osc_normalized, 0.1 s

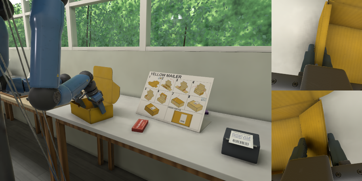R 377 -131 60, 42 -3 -91, -19 -98 -6, 46. L 423 82 30, 47 -10 -88, -21 -98 0, 13. Base. Camera -317 -830 405, 82 53 -23, 55 -84 1

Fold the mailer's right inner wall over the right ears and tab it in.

[0.003, -0.010, -0.037, -0.034, -0.040, -0.010, 0.20, 0.000, 0.000, 0.000, 0.000, 0.000, 0.000, 0.91, 0.000, 0.000, 0.000]
